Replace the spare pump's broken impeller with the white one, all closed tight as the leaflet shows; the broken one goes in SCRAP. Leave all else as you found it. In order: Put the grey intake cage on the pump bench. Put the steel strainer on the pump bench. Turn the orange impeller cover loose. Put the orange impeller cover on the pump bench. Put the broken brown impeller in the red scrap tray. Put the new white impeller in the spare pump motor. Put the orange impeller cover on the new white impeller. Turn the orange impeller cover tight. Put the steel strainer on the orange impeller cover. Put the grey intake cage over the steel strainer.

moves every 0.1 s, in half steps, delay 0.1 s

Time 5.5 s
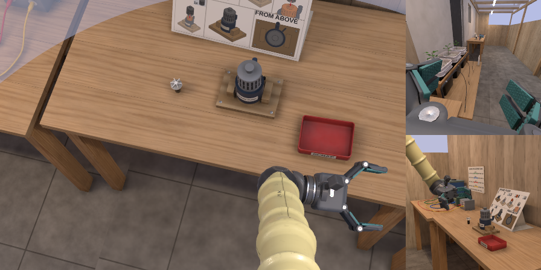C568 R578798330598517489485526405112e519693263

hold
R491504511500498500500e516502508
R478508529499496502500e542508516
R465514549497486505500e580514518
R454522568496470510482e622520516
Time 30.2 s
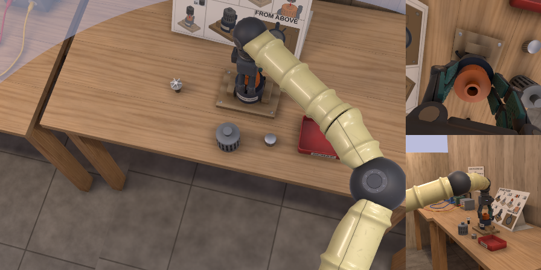C568 R510850435500600500460500408067e574781333

R500496500500606500500
R500498500499606502500e487474499
R500498500499604502500e490478496
R500500500500604500500
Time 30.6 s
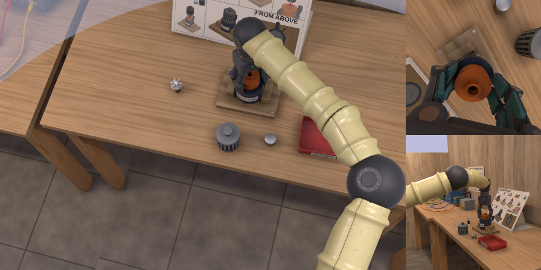C568 R510850435500600500406500465067e572775332

R500498500500606500500e483470497
R498498499500606500500
R500500500500604500500e483474497
R500498500500604500500
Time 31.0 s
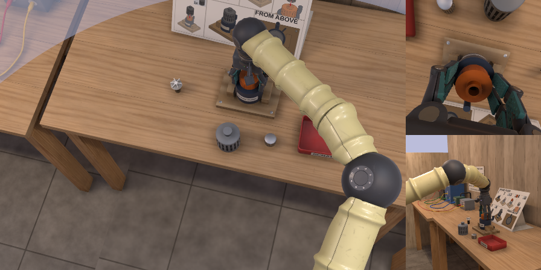C568 R510850435500600500410500543067e568769331

R500498500499604502500e479472496
R500498500499606502500
R500500500500606500500e474470496
R498498499500588500500
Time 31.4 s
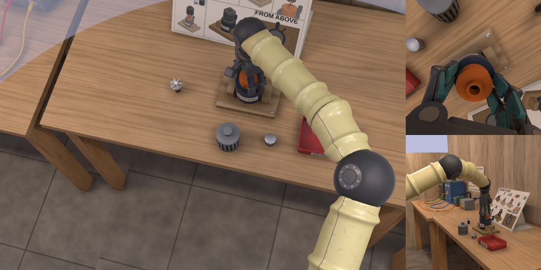C568 R510850435500600500468500595067e563762330

R498498499500546500500
hold
R500500500500502500500
R500500500500500500480
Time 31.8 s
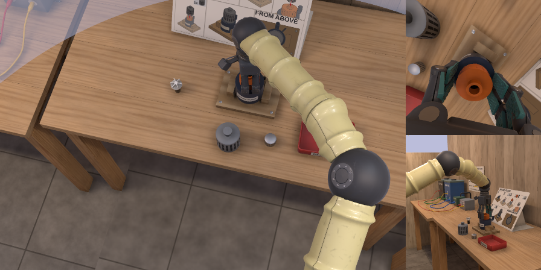C568 R510849435500600500498500600067e560759330

hold
hold
hold
R499502497500482500500
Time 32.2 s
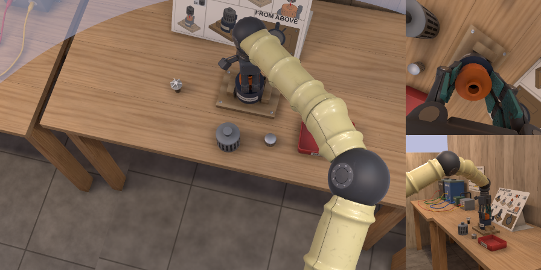C568 R510849435500600500498500600056e560758330

R499502497500442500500e521522504
R499500497500408500500
R499500497500396500500e530534504
R499500497500394500500
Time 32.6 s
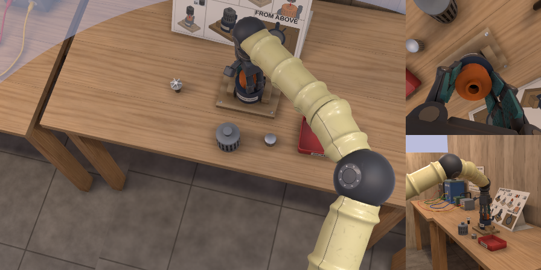C568 R510849435500600500452500588056e563762330

R499500497500392500500e526536504
R499500497500392500500
R499500497500394500500e521532504
R499500497500394500500
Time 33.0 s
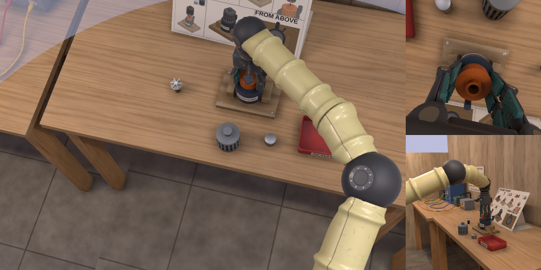C568 R510849435500600500404500526056e568769331

R499500497500392500500e518532504
R500500496500392500500
R502500497500394500500e518530502
R502500497501394498500
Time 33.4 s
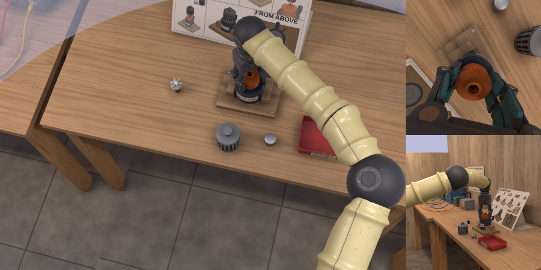C568 R510849435500600500414500449056e571775332

R502500497501392498500e512526503
R500500496501392498500
R502500497501394498500e510524504
R502500497501394498500
